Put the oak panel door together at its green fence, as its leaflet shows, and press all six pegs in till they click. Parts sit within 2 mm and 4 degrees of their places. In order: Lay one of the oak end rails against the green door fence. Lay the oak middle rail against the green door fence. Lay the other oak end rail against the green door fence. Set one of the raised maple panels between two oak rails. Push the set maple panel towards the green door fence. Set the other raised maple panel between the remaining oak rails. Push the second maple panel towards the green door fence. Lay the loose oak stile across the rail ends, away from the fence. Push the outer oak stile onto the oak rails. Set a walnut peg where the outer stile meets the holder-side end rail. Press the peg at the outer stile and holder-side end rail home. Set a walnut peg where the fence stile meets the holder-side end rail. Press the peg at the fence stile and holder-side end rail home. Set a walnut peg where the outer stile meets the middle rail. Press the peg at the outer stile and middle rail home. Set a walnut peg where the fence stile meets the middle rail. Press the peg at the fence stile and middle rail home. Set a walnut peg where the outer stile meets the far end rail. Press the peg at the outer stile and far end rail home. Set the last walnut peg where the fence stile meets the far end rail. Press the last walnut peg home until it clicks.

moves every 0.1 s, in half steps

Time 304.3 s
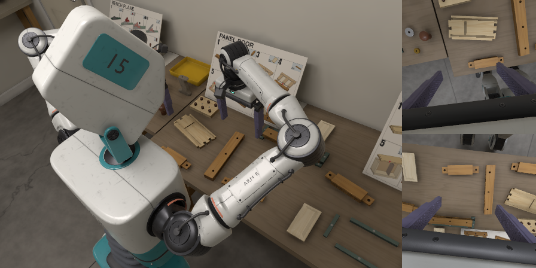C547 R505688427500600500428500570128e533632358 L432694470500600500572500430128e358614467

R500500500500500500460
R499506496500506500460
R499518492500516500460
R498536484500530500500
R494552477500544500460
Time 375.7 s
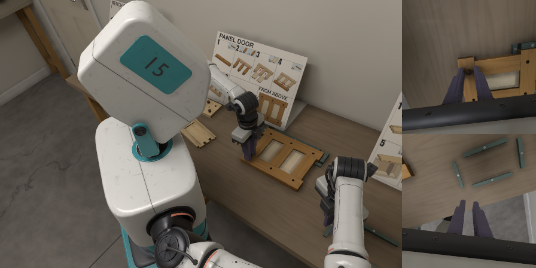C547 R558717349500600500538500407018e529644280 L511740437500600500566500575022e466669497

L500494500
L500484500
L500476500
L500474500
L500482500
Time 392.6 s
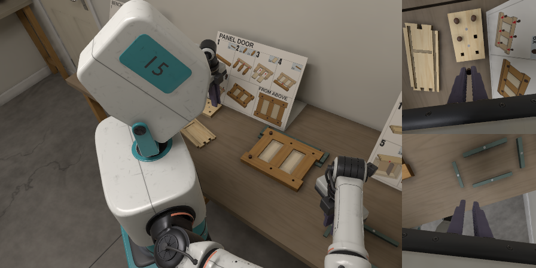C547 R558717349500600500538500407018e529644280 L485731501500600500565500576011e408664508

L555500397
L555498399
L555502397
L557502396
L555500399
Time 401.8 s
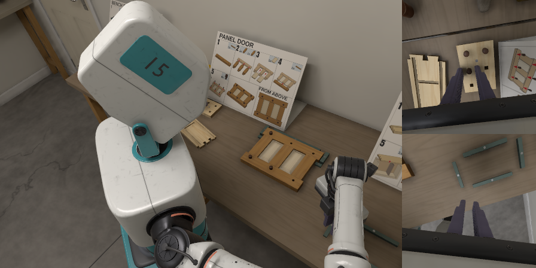C547 R558717349500600500538500407018e529644280 L467743514500600500566500575028e393663503

hold
hold
L500500498500500500472
hold
hold
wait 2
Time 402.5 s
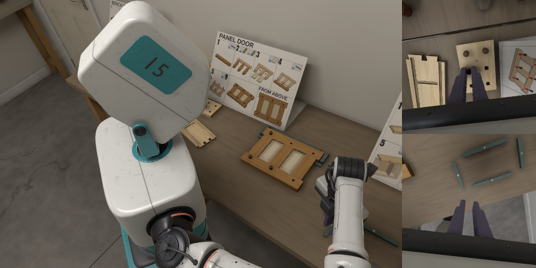C547 R558717349500600500538500407018e529644280 L467743514500600500566500575011e393663504

hold
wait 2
L500482502
L500464500
L505450495
L515448490
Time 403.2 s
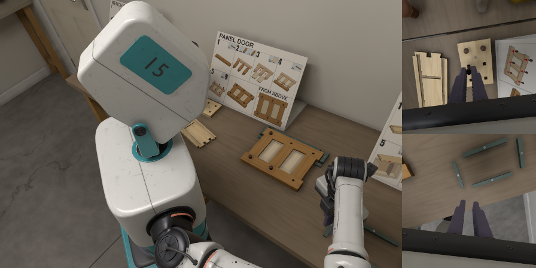C547 R557716349500600500538500407018e529644280 L468735513501600500566500575011e393663503

L534462473
L558482455
L580494439
Re500500498 L592500429e597500524
L596500427
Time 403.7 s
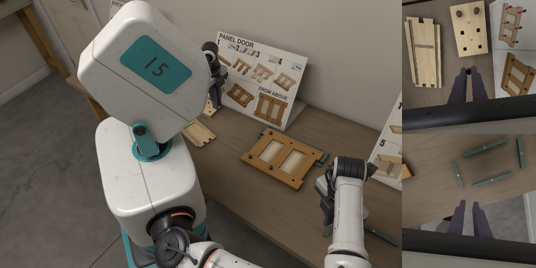C547 R557716349500600500538500407018e529644280 L487731498499600500566500575011e410664508

L598498428
L596502425
L596502427
L596500427
L596500427
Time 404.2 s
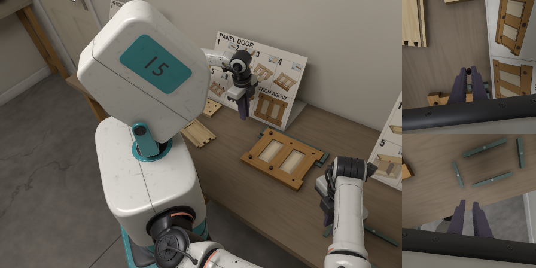C547 R557717349500600500538500407018e529644280 L514731478499600500566501575011e442665508

L596500427
L596500427
L596500427e603496446
L596500427e596492439
L591500432
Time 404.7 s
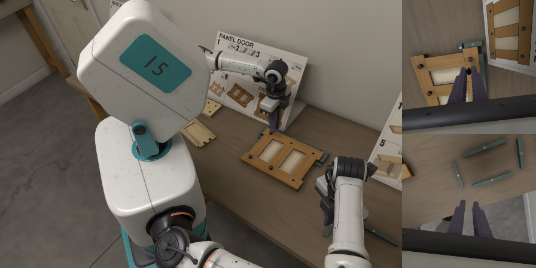C547 R558716349501600500538500407018e529644280 L537731459499600500566501575011e471664494

L580502441
L558506459
L535512477
L515510492
hold
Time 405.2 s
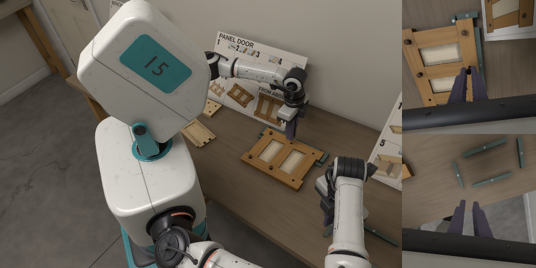C547 R558717349500600500538500407018e529644280 L551733449500600500566500575011e483665482

L500500500
hold
hold
L502508500
L504516499
L504520499
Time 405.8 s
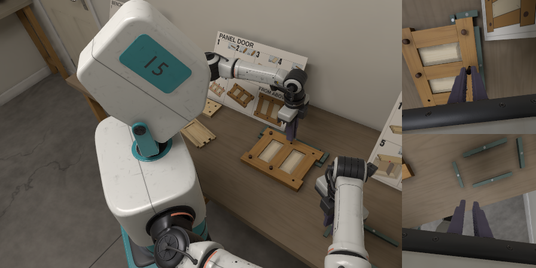C547 R557717349500600500538500407018e529644280 L551734449500600500566500575011e484666482

L504518499
L504516499
L502514500
L500514500
L500512500
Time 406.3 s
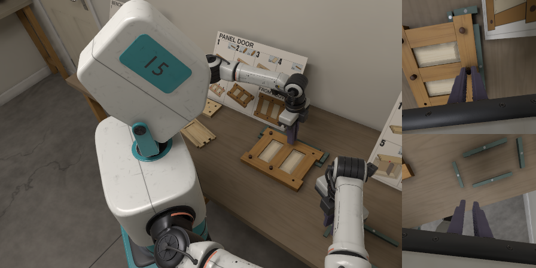C547 R558717349500600500538500407018e529644280 L552739449500600500566500575011e484668481

L500508500
hold
hold
L500504500500500500511
hold
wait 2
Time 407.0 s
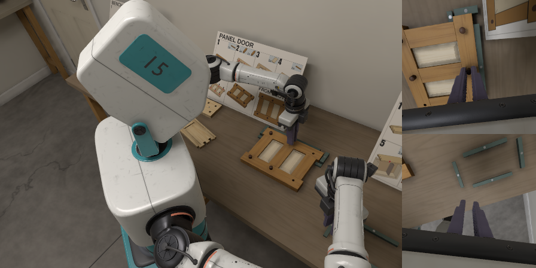C547 R557717349500600500538500407018e529644280 L552740448500600500566500575018e484668481

hold
hold
L500494500
L500484500
L500476500
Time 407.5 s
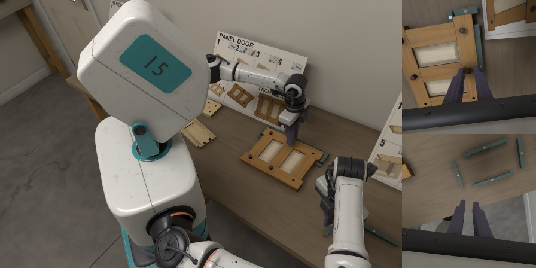C547 R558717349500600500538500407018e529644280 L552738448500600500566500575022e484668481

L500476500
L498482500
hold
L500498500
L502500500500500500478
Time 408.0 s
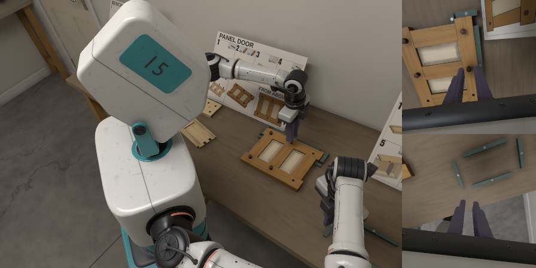C547 R558717349500600500538500407018e529644280 L552735449500600500566500575022e484666481

hold
L500500500
hold
hold
hold
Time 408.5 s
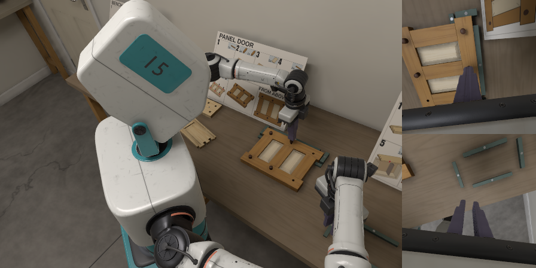C547 R558717349500600500538500407018e529644280 L552735449500600500566500575000e484666481

L500502500
L500512500
L500526500
L500530500
L498528500
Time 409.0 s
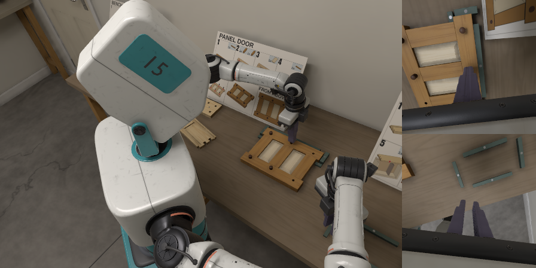C547 R557716349500600500538500407018e529644280 L552738448501600500566500575000e484668481

L498526500
hold
hold
L498500502
L495486505500500502528
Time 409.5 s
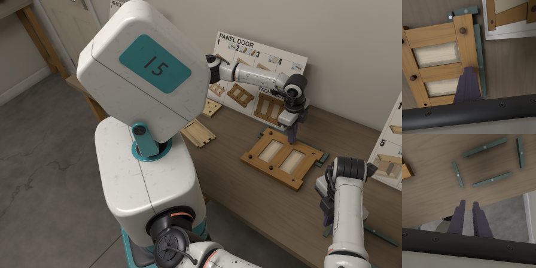C547 R558717349500600500538500407018e529644280 L552739449500600500566500575000e484668481

L481480519500500500500
L461480536
L438490558
L422496573
L413498580
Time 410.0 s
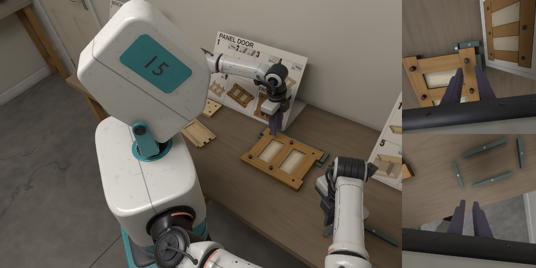C547 R558717349500600500538500407018e529644280 L537735463501600500566499575028e471666494

L409496583
L408496585
L408498585
L408498585
L409498583
